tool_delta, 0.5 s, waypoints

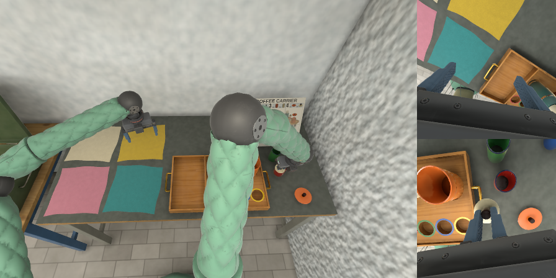R 383 900 475, -3 98 21, 99 -1 16, 16. L -274 775 557, 0 100 0, 94 0 34, 110. Base. Camera 1902, 2 82 58, 100 -3 0

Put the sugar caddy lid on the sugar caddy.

R536397501516500430484 L500500500500500500500
